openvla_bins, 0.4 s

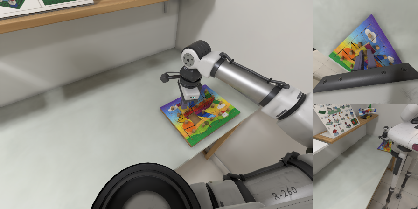R 110 1 562, -1 63 78, -11 -77 62, 11. Base. Camera 507, 0 -63 -77

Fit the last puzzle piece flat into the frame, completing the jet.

163 151 122 127 128 126 0 128 128 128
